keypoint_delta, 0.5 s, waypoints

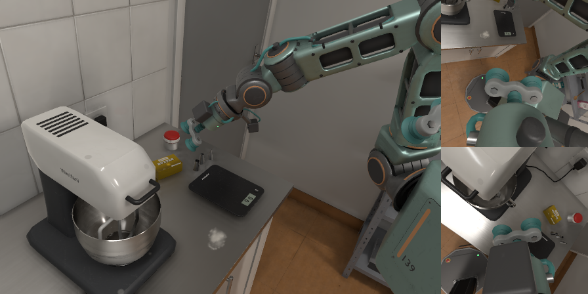R -22 423 633, -65 76 7, -32 -35 88, 40. L 266 170 338, -8 73 68, 81 -35 47, 40. Camera 785, 7 57 82, 99 -12 0

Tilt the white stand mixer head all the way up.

R521516453466437425471479434 L500500500
